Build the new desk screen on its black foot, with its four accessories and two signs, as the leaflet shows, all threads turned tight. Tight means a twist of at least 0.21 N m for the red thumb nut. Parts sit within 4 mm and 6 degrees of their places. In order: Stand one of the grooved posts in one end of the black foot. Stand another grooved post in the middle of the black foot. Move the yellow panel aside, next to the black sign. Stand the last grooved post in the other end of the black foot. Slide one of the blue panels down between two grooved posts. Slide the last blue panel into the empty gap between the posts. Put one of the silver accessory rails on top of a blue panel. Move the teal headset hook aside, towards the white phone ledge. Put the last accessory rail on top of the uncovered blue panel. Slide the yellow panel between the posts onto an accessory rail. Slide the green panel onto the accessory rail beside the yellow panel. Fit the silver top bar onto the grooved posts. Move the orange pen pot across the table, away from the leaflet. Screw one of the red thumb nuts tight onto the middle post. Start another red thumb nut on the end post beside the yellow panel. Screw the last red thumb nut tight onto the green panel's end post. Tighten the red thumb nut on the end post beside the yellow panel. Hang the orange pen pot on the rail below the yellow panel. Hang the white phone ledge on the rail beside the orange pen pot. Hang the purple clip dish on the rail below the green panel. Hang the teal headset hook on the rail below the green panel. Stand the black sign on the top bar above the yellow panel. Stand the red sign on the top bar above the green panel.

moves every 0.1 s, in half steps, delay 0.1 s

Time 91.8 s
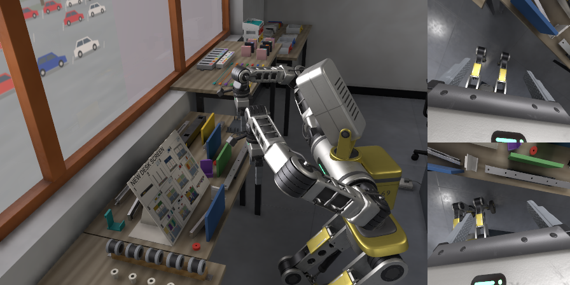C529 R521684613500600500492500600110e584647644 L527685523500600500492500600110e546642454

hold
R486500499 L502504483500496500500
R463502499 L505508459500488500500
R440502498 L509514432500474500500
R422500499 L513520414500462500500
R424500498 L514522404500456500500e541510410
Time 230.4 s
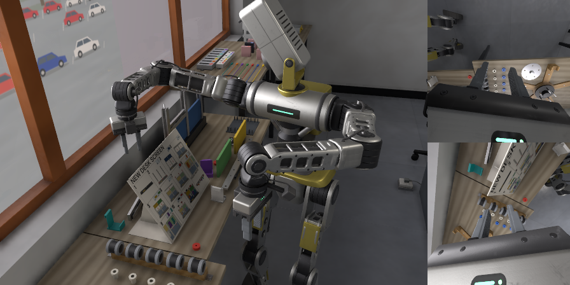C529 R422667536500600498594501534034e444622606 L517668433500600501444501417042e585624455

R436568518479540503500
R435576522479538503500
R439578520481534502500
R444582521483528501500
R448586521485524500500
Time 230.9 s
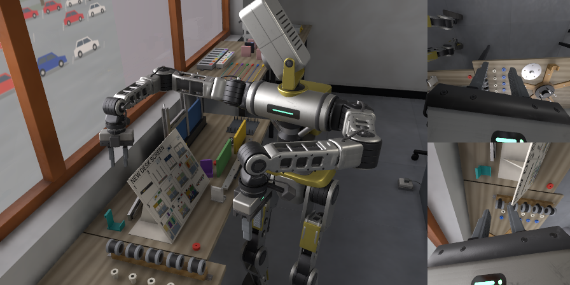C529 R406686541495598482600505501034e445631614 L517668434500600501444501417042e585624455

R453588523486520498500
R455588522486518498500
R459590520487516499500
R463592521488514499500
R466592522493512499500
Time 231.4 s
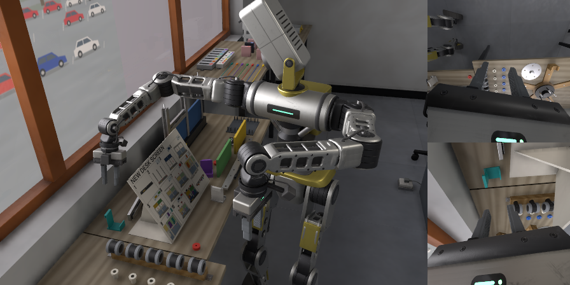C529 R393710547492595470598502481034e445636614 L517668434500600501444501417042e585624455

R468590521495510498500
R474574516497508499500
R483552512
R492526506
hold
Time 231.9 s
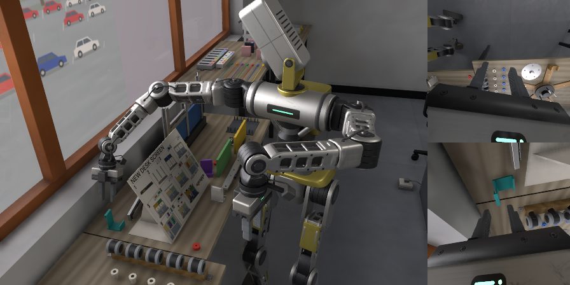C529 R385732552491594467596500473034e442643605 L517668434500600501444501417042e585624455

hold
R502500499
hold
R501512497
R500524496
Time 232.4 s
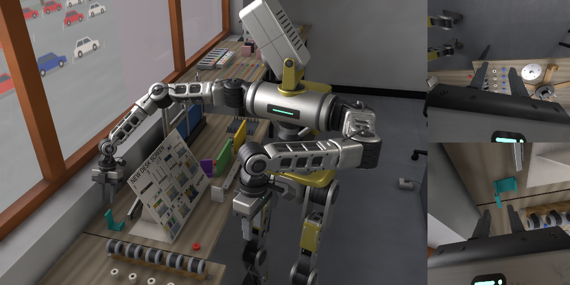C529 R385733553491594467596500473034e442644604 L517668434500600501444501417042e585624455

R499532492
R498536490500498500500
R497538488
R498536490
R499530492
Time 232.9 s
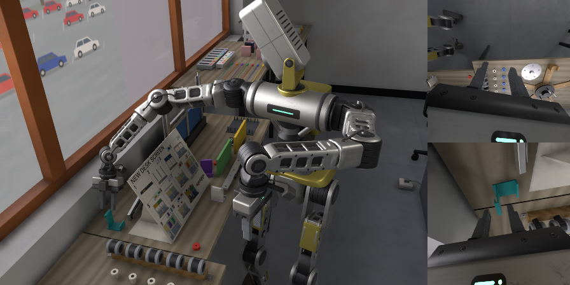C529 R385741550491594467597500474034e442649598 L517668434500600501444501417042e585624455

R498520495
R499510498
hold
hold
R500500500500500500473
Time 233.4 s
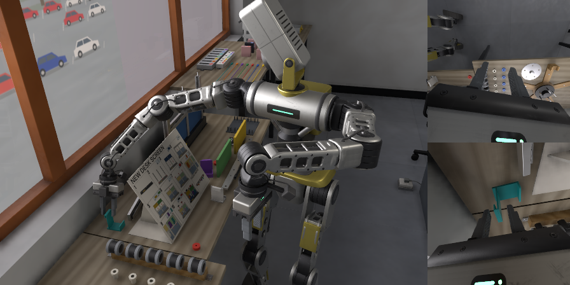C529 R385746549491594467597500474034e442653594 L517668434500600501444501417042e585624455

hold
hold
hold
R500498500
R500488500500500500497
R498476501
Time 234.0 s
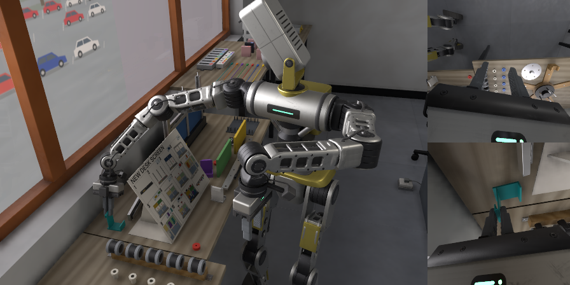C529 R385746549491594467597500474009e442653595 L517668434500600501444501417042e585624455

R498464501
R500460500
R502462499
R500468500e499476512
R500482500
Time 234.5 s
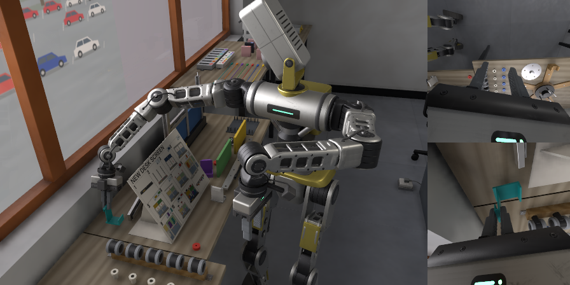C529 R385737549491594467597500474009e442647599 L517668434500600501444501417042e585624455

hold
hold
hold
R496474491
R492444482500502500500
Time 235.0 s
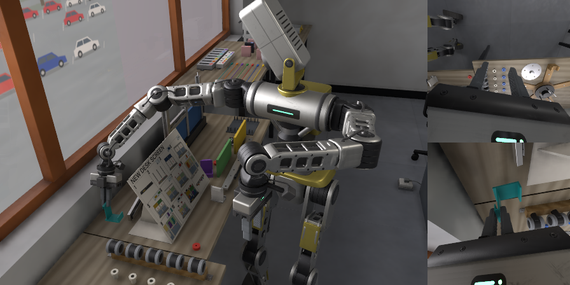C529 R385735549491594467597500474009e441645600 L517668434500600501444501417042e585624455

R491420474
R493406468500504500500
R494398467500504500500
R498398466500504500500
R504400463501504502500e502462499
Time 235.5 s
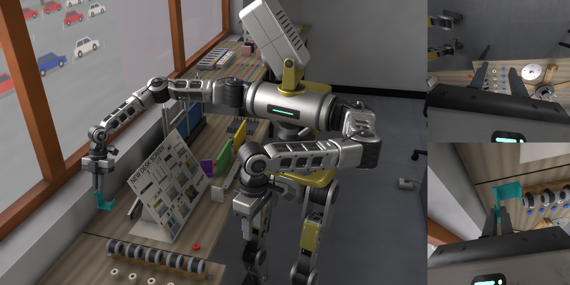C529 R382710541490594467596500471009e441637602 L517668434500600501444501417042e585624455

R510400463501504502500e502464499
R518402461501504502500e504464500
R527406462
R542412462501502502500
R556422464503500501500
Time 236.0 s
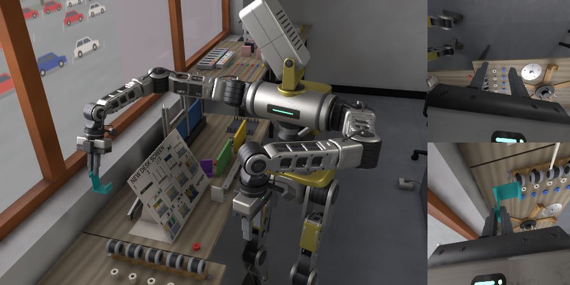C529 R387684531487594468595502468009e442627602 L517668434500600501444501417042e585624455

R575440467502496499500
R590462471500490500500
R599490482501482502500
R604512489500476500500
R601534497500472500500
